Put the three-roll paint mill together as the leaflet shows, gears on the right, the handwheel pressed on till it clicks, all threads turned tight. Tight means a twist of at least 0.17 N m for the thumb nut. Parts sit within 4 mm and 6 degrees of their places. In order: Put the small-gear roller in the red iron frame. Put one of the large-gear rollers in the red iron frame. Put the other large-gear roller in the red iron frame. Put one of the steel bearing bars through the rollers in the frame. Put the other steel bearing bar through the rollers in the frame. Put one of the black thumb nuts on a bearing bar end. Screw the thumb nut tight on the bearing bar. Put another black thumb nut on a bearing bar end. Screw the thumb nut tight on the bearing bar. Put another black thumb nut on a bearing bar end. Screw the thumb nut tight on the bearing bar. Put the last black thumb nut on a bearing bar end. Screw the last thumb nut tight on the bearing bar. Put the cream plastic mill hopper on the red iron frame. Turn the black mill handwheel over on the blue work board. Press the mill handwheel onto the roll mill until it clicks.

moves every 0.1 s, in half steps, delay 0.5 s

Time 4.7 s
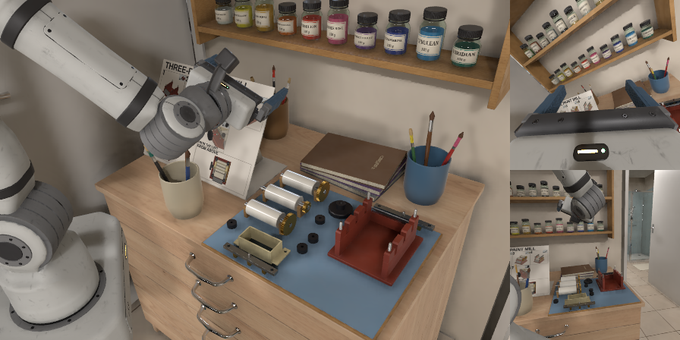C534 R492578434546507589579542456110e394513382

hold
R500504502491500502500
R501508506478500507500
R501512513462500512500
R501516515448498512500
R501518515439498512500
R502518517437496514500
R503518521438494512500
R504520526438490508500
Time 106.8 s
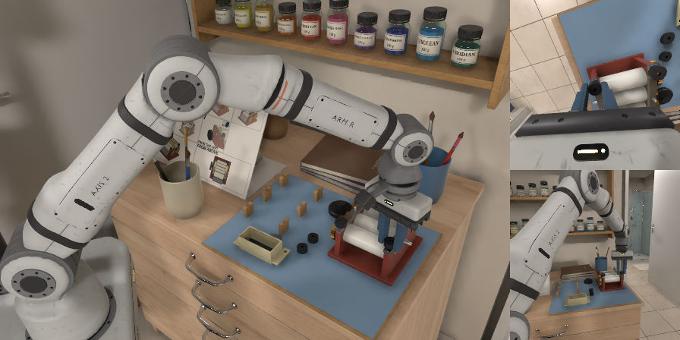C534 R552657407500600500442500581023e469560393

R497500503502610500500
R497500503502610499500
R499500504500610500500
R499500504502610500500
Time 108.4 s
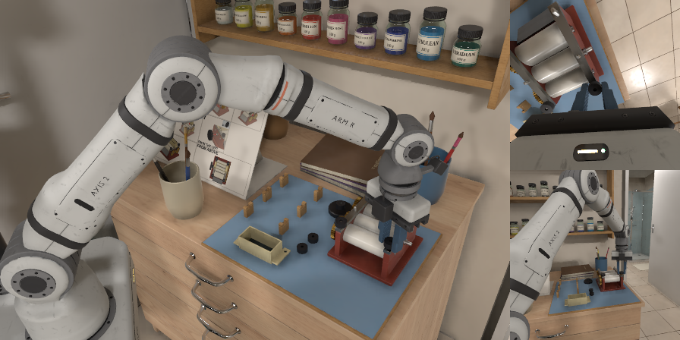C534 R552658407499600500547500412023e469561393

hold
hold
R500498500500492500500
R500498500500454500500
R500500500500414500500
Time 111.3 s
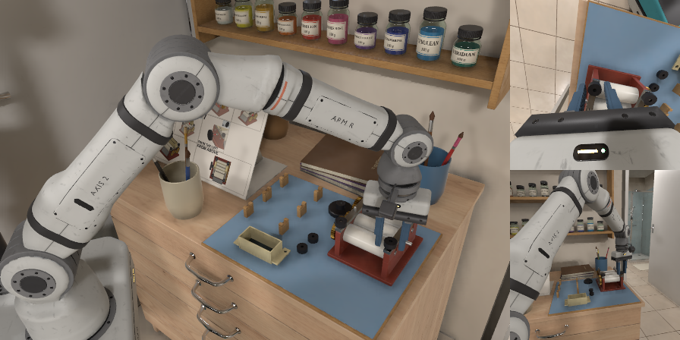C534 R552658407499600500401499515032e469561393

R500500500500392498500
R500498500500400500468
R500500500498438500500
R500500500500478500500
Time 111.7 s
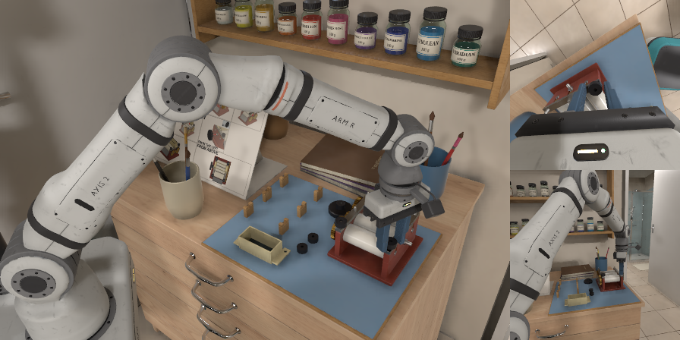C534 R552658407499600500422499438032e469561393

R500498502
R500498502500508500500
R500498502500550500500
R500498502500594500500
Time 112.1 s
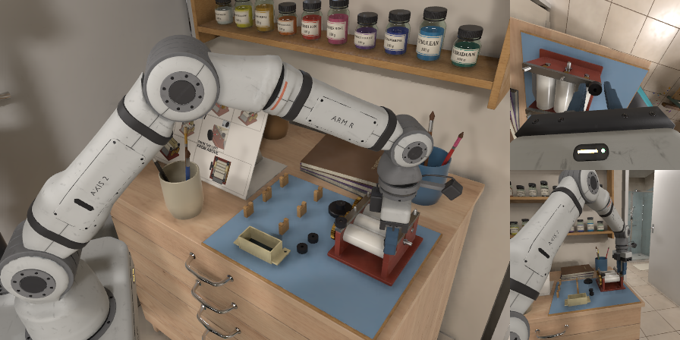C534 R552658407500600500485500401027e469561393

R500498502500614500500
R498498501500618498500
R498498501500618498500
R498498501500618500500
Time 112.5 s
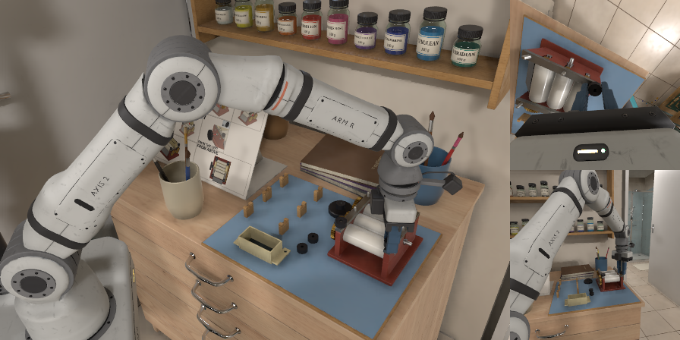C534 R552658407500600500487500401023e469561393

R498498501502618500500
R498498501502618499500
R498498501500618498500
R498498501500618498500
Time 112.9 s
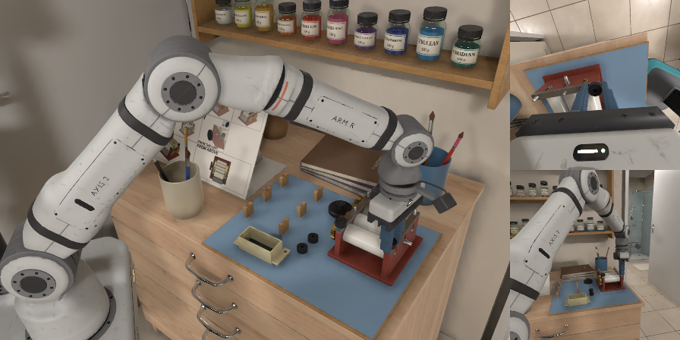C534 R552658407500600499415500447023e469561393

R498498501500618498500
R500498502500618498500
R500500502500618498500
R500500502500618498500
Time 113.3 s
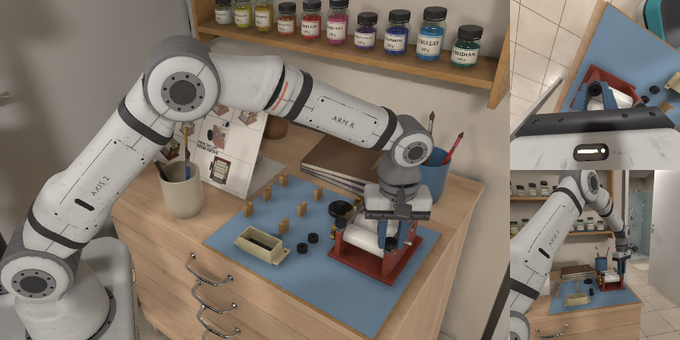C534 R552658407500600499402500521023e469561393

R500500502500618498500
R500500502500616498500
R500500502500616498500
R500500502500618498500
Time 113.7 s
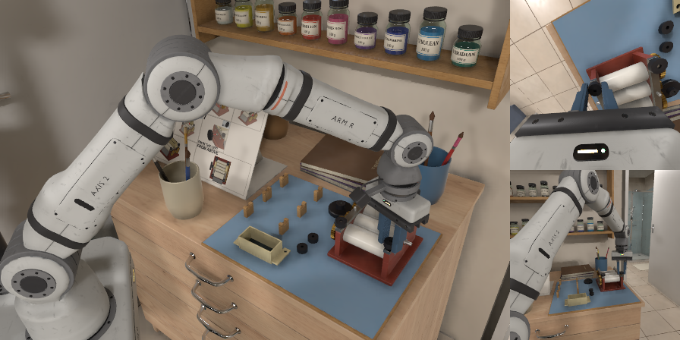C534 R552658407500600499464500593023e469561393

R500500502502618499500
R500500502502616499500
R500500502500616498500
R500500502500616498500
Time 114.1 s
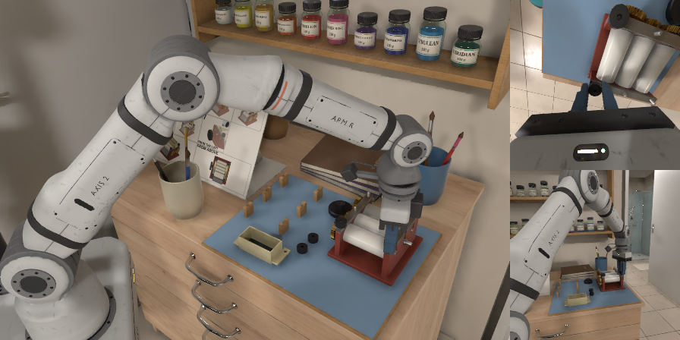C534 R552658407500600499549501587023e469561393

R500500502500616498500
R500500502500616498500
R500500502500618498500
R500500502500610498500
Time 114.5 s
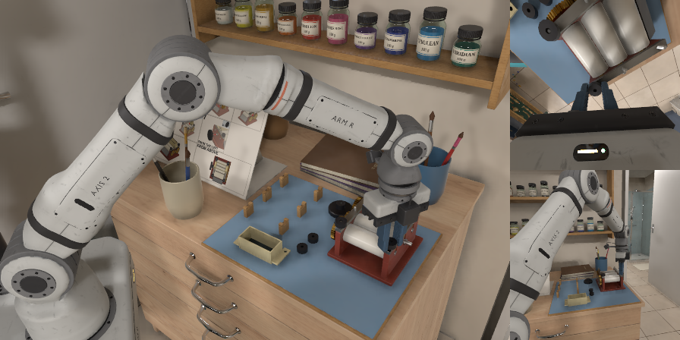C534 R552658407500600499598501517023e469561393

R500500502500568498500
R500500502500524498500
hold
hold
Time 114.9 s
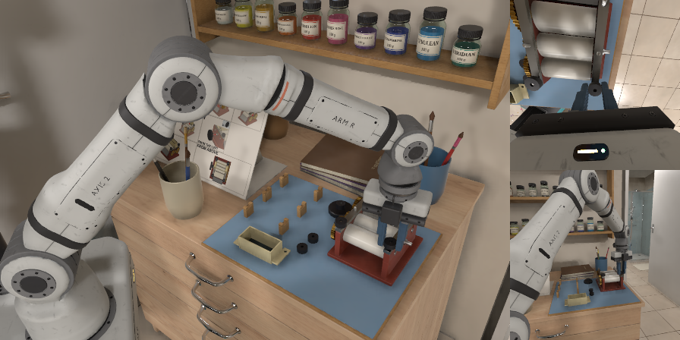C534 R552658407499600499576500435023e469561393

R500500500500500500500
hold
hold
hold
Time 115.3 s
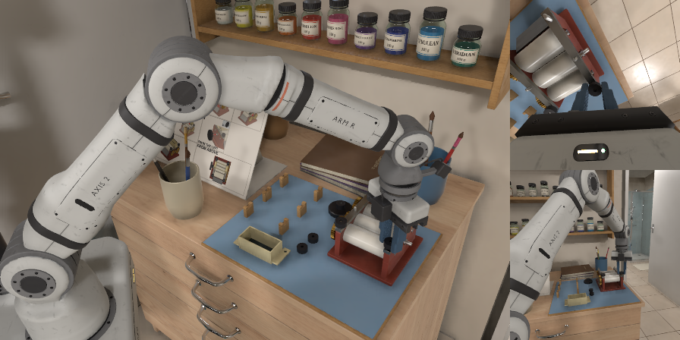C534 R552658407499600500543500410023e469561393

R500500500500500500510
R500500500500500500509
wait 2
R500498500500496500500
R500498502500462500500
R500500502500420500500
R498500501500396500500
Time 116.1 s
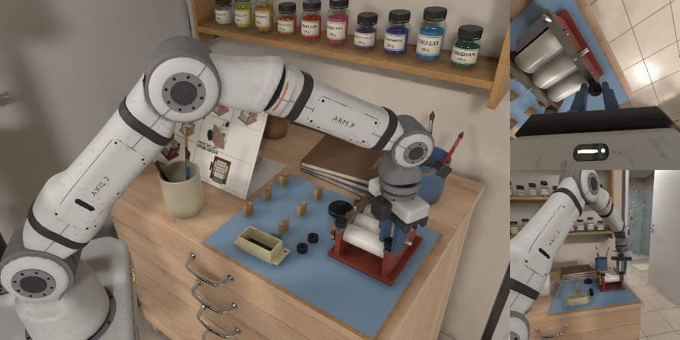C534 R552658407499600500543500410033e469561393

R498500500500392500500
R498498500500392500500
R500498500500392500500
R500500500500392500500
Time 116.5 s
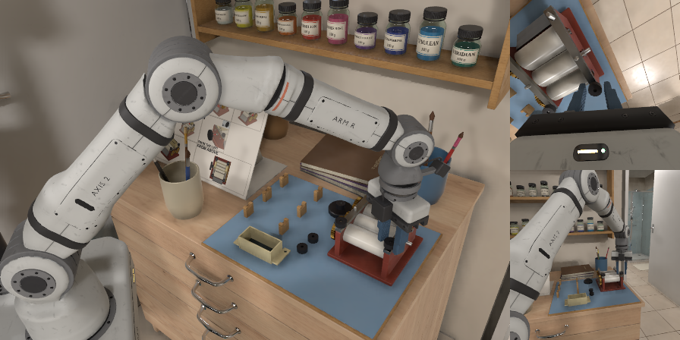C534 R552658408499600500560500420032e469561393

R498500500500392500500
R498500500500392500500
R498500500500392500500
R498500500500392502500
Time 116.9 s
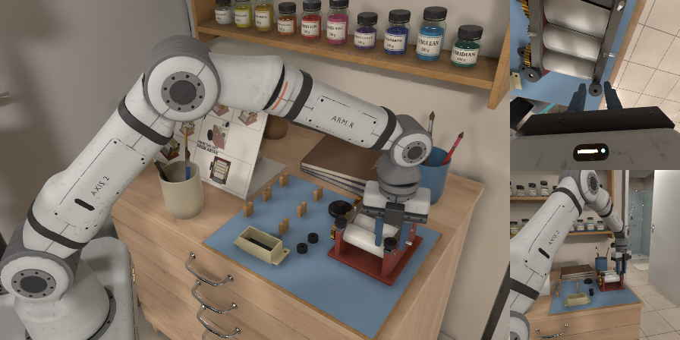C534 R552658408500600500599500489032e469561393

R499500498498392501500
R500500498500392500500
R500500500500392500500
R500498500500392500500
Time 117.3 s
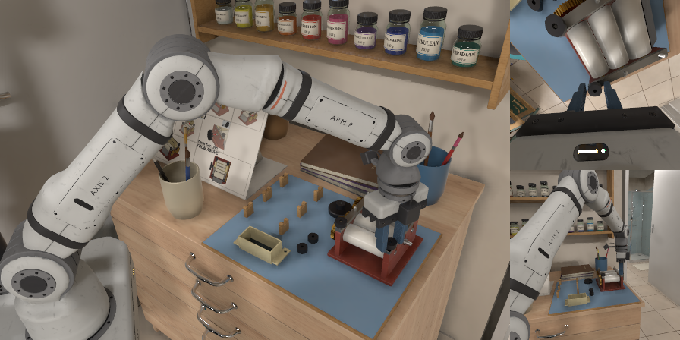C534 R552658408500600500576500565032e469560393

R500498500500392500500
R500500498500392500500
R500500498498392500500
R500500500498392500500
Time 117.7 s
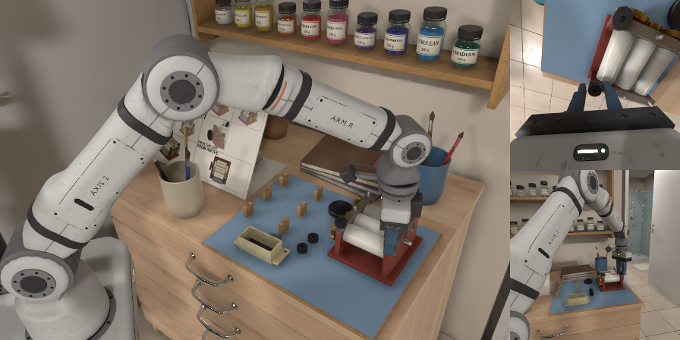C534 R552658407500600500515500599032e469560393

R500500500500392500500
R500500500500392500500
R500498500500392500500
R500498500498392500500
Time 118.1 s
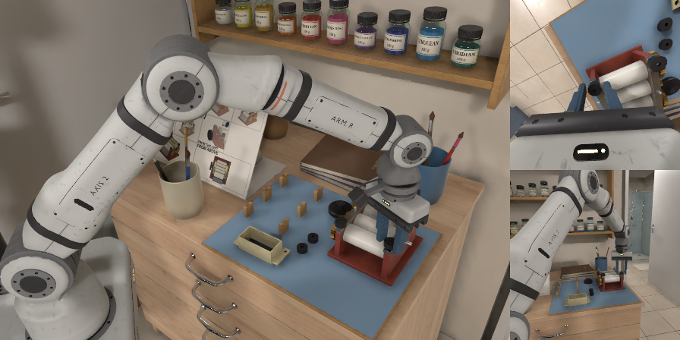C534 R552658407500600500438500579032e469560393

R500500500498392500500
R500500500500392500500
R500500500500392500500
R502500500500392500500
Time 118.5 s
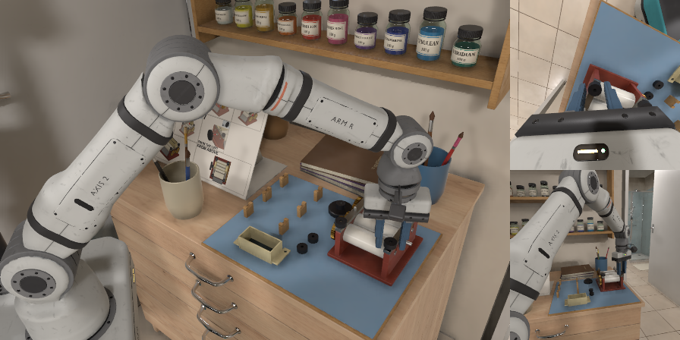C534 R552658407500600500400500509032e469560393

R501500502500394500468
R500498500500428500500
R500498500500472500500
hold
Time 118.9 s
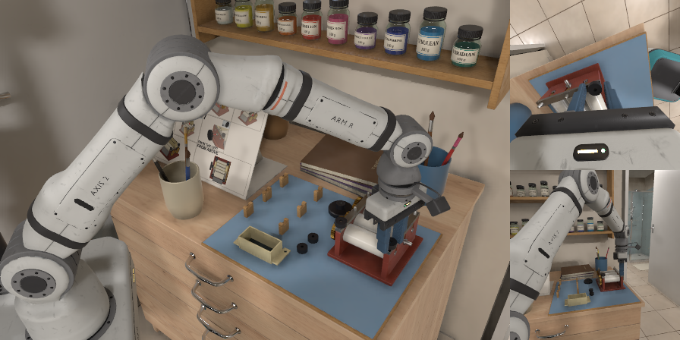C534 R552658407500600500425500433032e469560393

hold
hold
R500500502500504500500
R500500502500540500500
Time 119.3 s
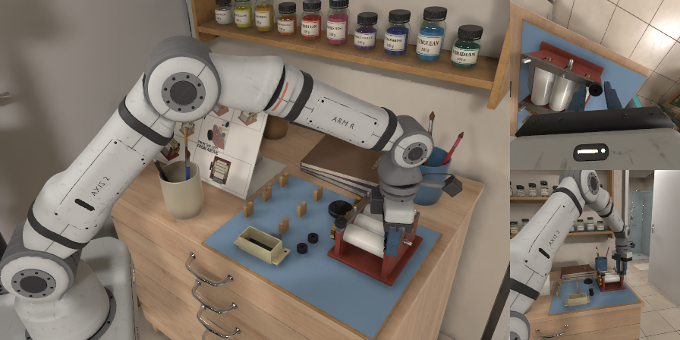C534 R552658407500600500489500401026e469561393

R500500500500586500500
R500500500500610500500
R500500500500616500500
R500500500500618500500
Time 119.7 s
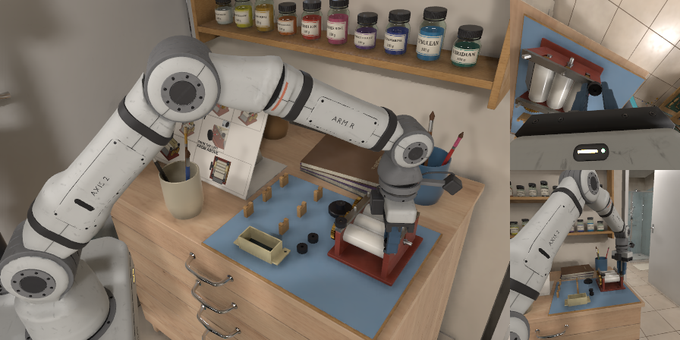C534 R552658407500600500489500401023e469561393

R498500500500618500500
R498500500500616498500
R498500501500616498500
R498500501500616500500
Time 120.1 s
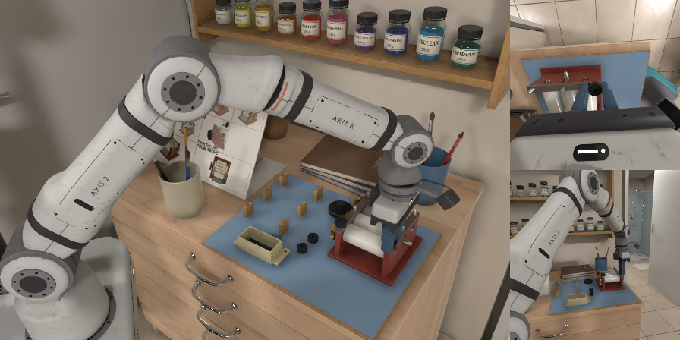C534 R552658407500600500424500435023e469561393

R498500501500616500500
R498500501500618498500
R498500501500618498500
R498500501500616500500
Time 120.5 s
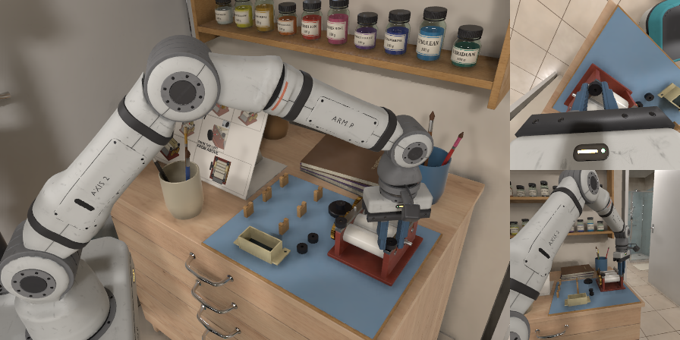C534 R552658407500600500401500517023e469561393

R498500501500616500500
R500500502500616500500
R500500502500616500500
R500500502500616498500
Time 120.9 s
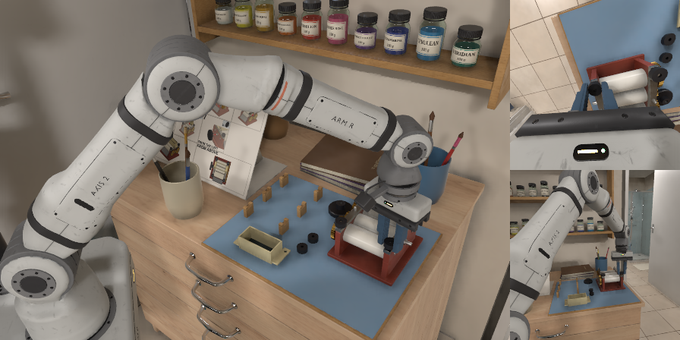C534 R552658407500600500451500587023e469560393

R500500502500618498500
R500500502502618499500
R500500502502616499500
R500500502500616498500
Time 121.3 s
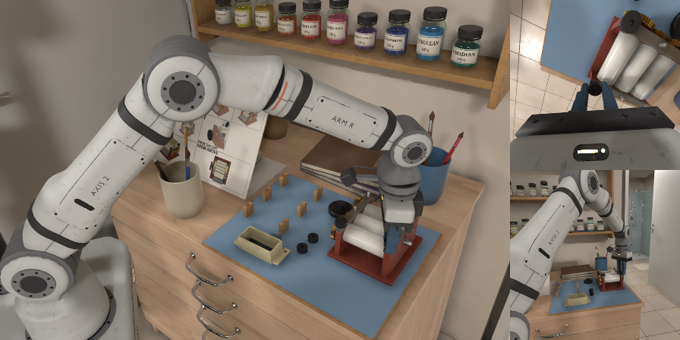C534 R552658407500600499525501597023e469561393

R500500502500616498500
R500500502500616498500
R500500502500618498500
R500500502500618498500
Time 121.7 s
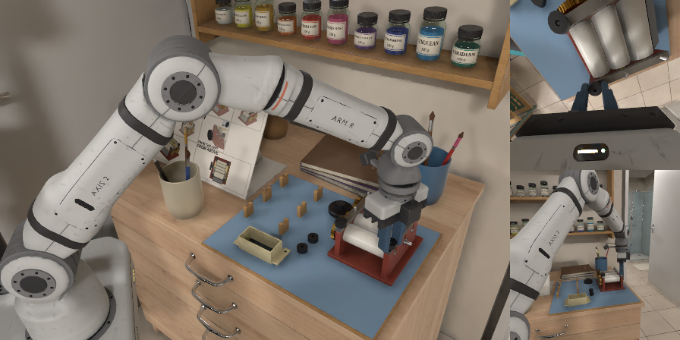C534 R552658407500600499591501542023e469561393

R500500502500614498500
R500500502500576498500
R500500502500530498500
hold
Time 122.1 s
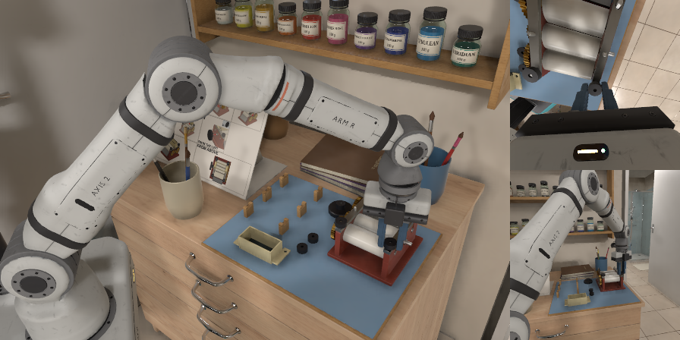C534 R552658407499600499591500458023e469561393

hold
R500500502500500500510
R500500502500500500509
hold
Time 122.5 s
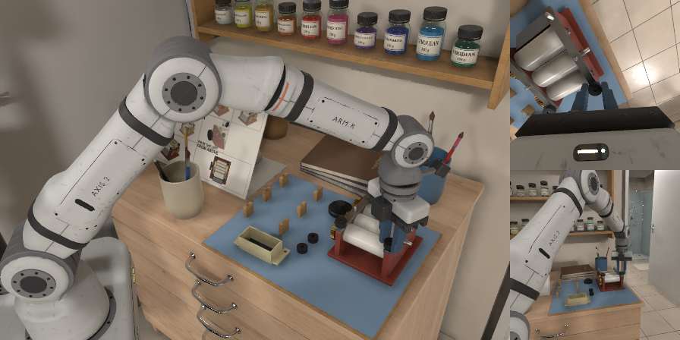C534 R552658407499600500544500410023e469561393

hold
R500500500500496498500
R500500500500462500500
R500500500500420500500
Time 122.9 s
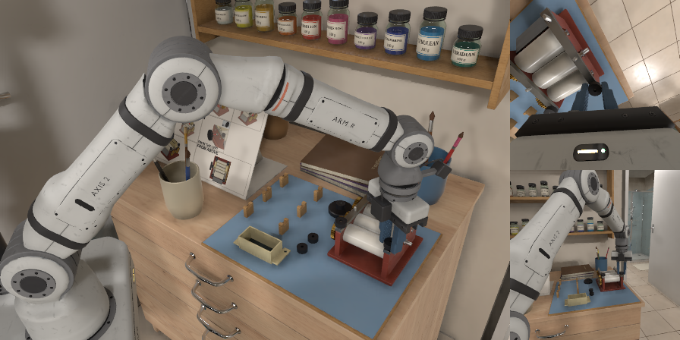C534 R552658408499600500543500410032e469561393

R500500500500398500500
R498498500500392500500
R498498500500392500500
R498500500500392500500
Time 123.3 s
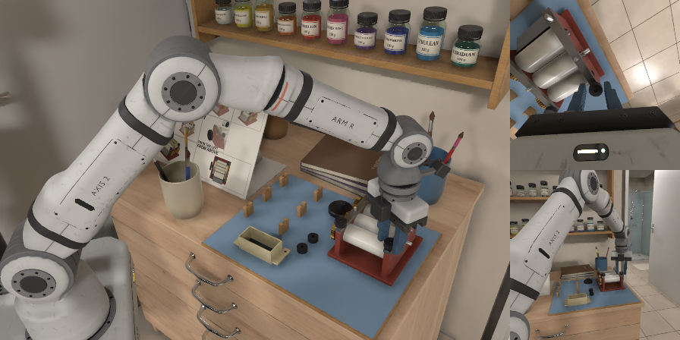C534 R552658408500600500547500412032e469561393

R498500500500392500500
R498500500498392500500
R500500500498392500500
R500500500500390502500
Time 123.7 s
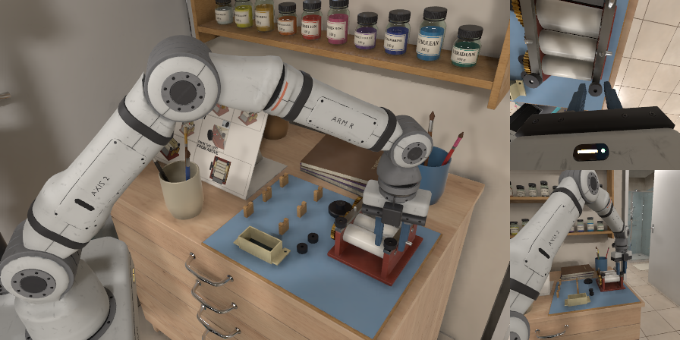C534 R552658408500600500598500479032e469561393

R500500500500390502500
R499500498500392500500
R498498500500392500500
R499498498500392500500
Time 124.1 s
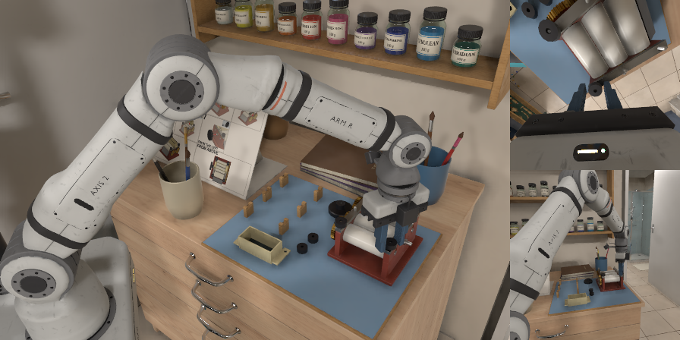C534 R552658408500600500582500557032e469560393

R500500500500392500500
R500500500498394500468
R500500500498428500500
R500500500500472500500
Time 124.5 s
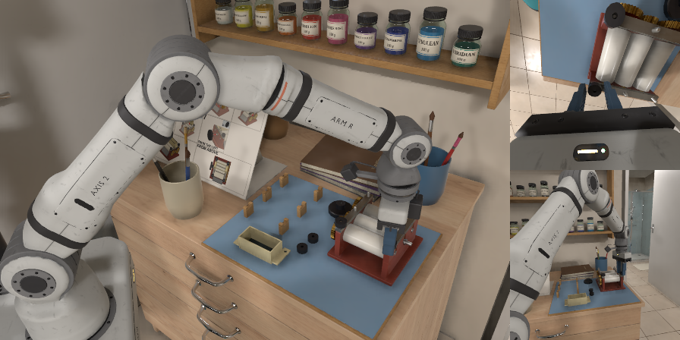C534 R552658407500600500514500599032e469560393

hold
R500500502500504500500
R500500502500534500500
R500500502500570500500
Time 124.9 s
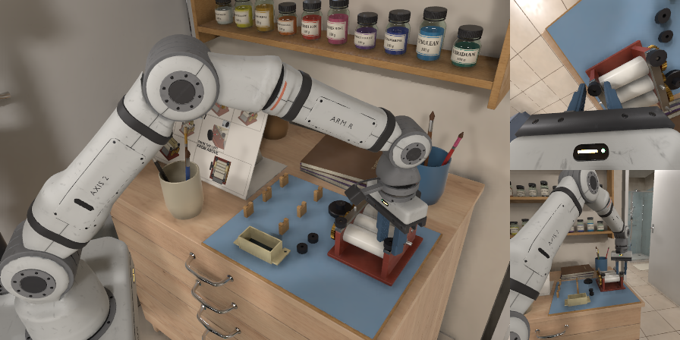C534 R552658407500600499446501584025e469560393

R500500502500592500500
R500500502502596500500
R500500502502596500500
R500500502502596500500
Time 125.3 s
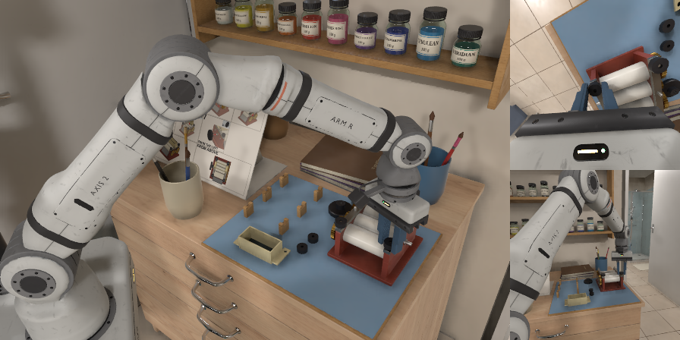C534 R552658407500600500448500585023e469560393

R500500502502596500500
R500500502502596499500
R500500502500596498500
R500500502500596500500
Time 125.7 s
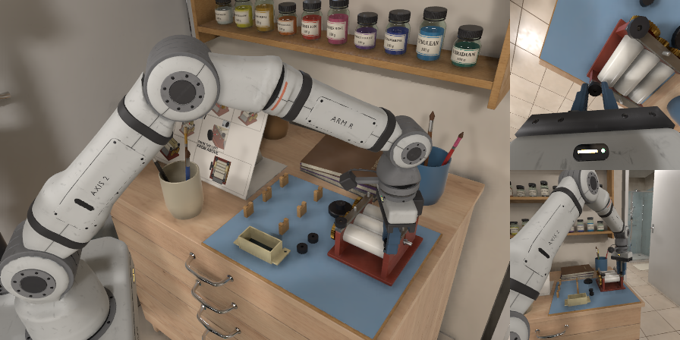C534 R552658407500600499512501599023e469561393

R500500502502592500500
R500500502502586499500
R500500502500576498500
R500500502500566500500
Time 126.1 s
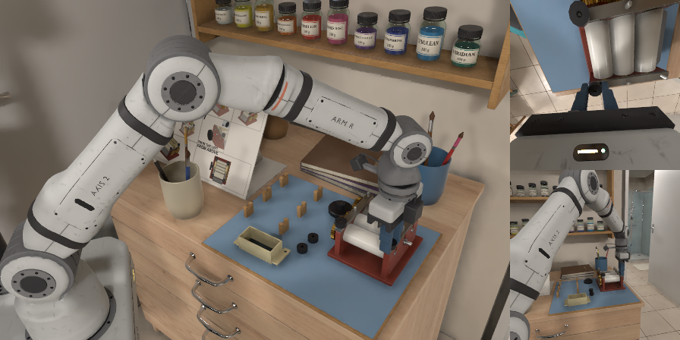C534 R552658407500600499575501566023e469561393

R500500502502552500500
R500500502502540499500
R500500500500532498500
R500500500500524500500
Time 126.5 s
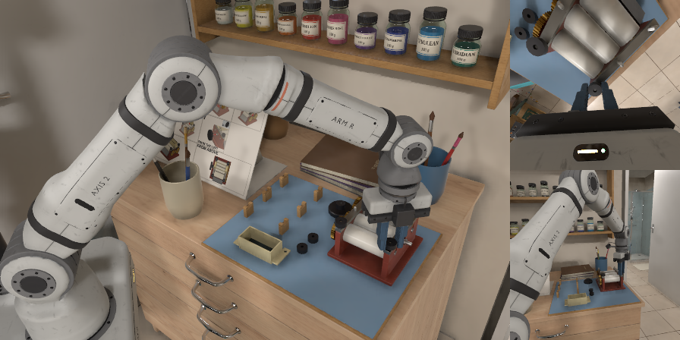C534 R552658408500600499600500506023e469561393

R500500500500514500500
R500500500500508500500
R500500500500506500500
hold
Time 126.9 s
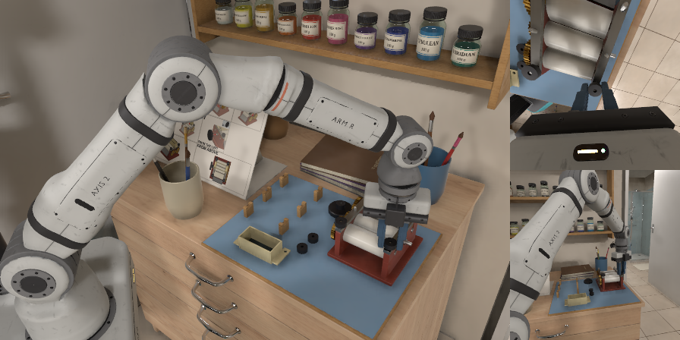C534 R552658408500600500595500468023e469561393

R500500500500504500500
R500500500500504500500
R500500500500504500500
hold
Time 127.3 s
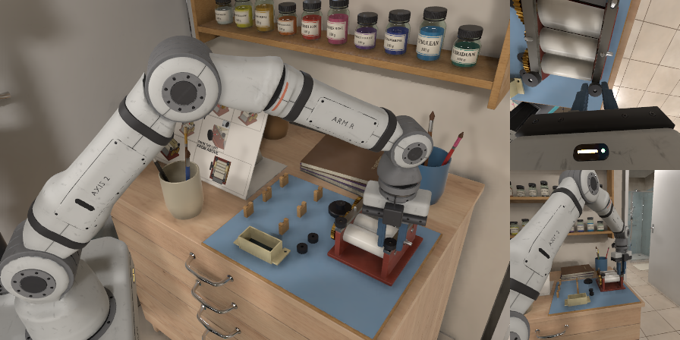C534 R552658408500600500592500462023e469561393

hold
R500500500500502500510
R500500500500502500509
hold
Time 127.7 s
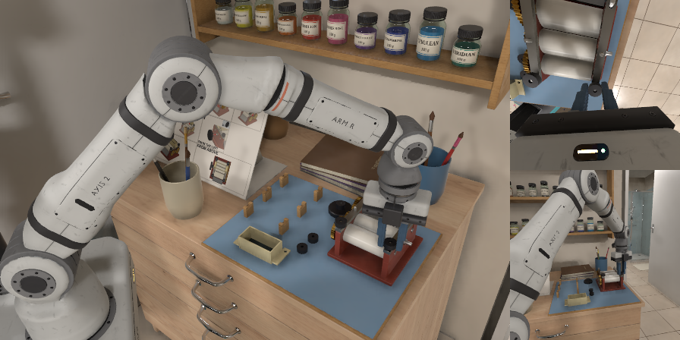C534 R552658408500600500592500460023e469561393

hold
hold
hold
R498488500
R498474501500496500500
